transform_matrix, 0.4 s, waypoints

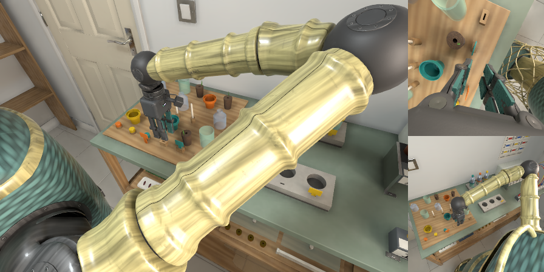R 475 29 111, 0 -1 -100, -98 -18 0, 28. Camera 120 -429 627, 56 45 -70, 59 -81 -5
matrix: 0.175 -0.985 0.004 0.475 -0.984 -0.175 -0.014 0.029 0.014 -0.001 -1.000 0.111; gripper: 0.028

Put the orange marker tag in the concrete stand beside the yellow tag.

matrix: 0.184 -0.983 0.006 0.458 -0.983 -0.184 -0.004 0.115 0.005 -0.005 -1.000 0.100
